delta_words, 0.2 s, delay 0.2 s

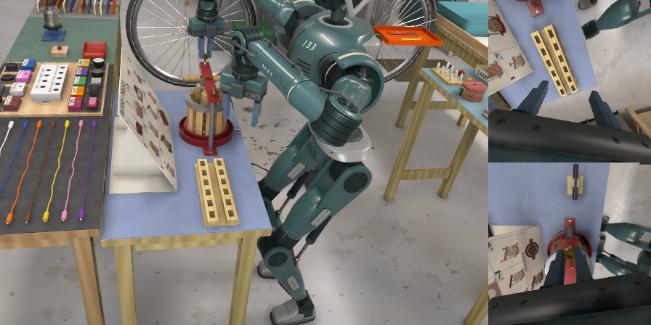R -72 629 1463, 0 100 0, 91 0 41, 17. L 48 611 1036, 1 100 0, 92 0 -40, 70. Base. Camera 872, 6 59 81, 100 -9 0

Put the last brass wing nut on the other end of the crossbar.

R down 14 close 17 L right 0 B500500500
